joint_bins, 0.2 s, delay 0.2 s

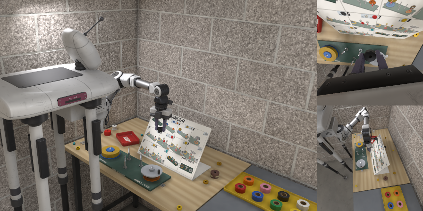R joints -34 111 72 126 63 92 -115, 529 -202 242, 1 0 -100, 33 -94 0, 32. Torso joints 641. Base. Camera -660 -1250 996, 69 62 -36, 68 -73 3

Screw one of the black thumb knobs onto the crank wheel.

146 132 141 141 135 110 92 0 128 128 128 128
